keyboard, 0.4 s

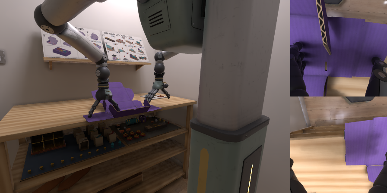R 101 213 1012, 0 100 -1, -82 0 -58, 126, tips 0 -102 125, 23 102 129, 0 101 129, -23 102 129. L -234 246 793, 0 100 0, -83 0 -56, 126, tips 0 83 140, 23 -82 142, 0 -82 142, -23 -82 142. Base. Camera 1059, 0 18 98, 100 -1 0

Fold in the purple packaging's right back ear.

R> a17 f9 w87 i1 l2
